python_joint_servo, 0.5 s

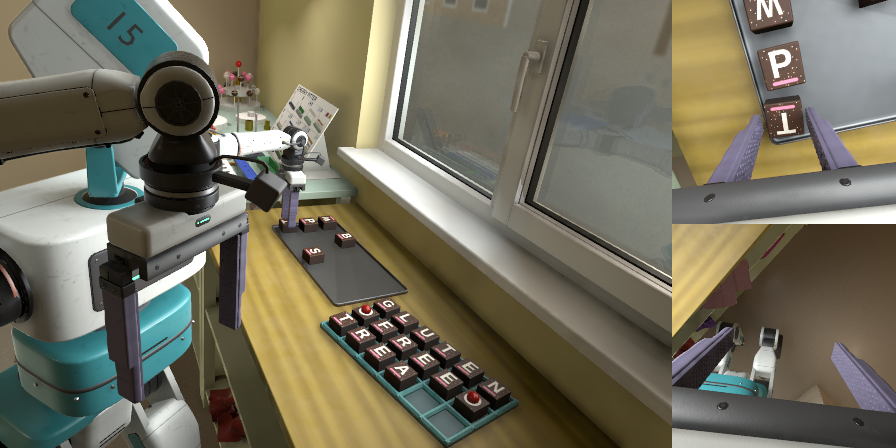R joints 155 28 -125 83 -37 102 -137, 401 -183 369, 0 0 -100, 0 -100 0, 128. L joints 90 138 -90 69 -90 90 -18, -79 751 41, 0 0 -100, 78 -63 0, 56. Torso joints 276. Base. Camera 717 -503 726, -41 81 -42, 87 49 10
right.servo_j([2.708, 0.483, -2.180, 1.446, -0.641, 1.776, -2.397])
right.gripper.move(0.128)
left.servo_j([1.567, 2.406, -1.572, 1.199, -1.570, 1.570, -0.319])
left.gripper.move(0.056)
torso.move(0.276)
base.move(0.000, 0.000, 0.000)

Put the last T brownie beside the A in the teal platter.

left.servo_j([1.583, 2.415, -1.594, 1.215, -1.574, 1.547, -0.313])
left.gripper.move(0.048)
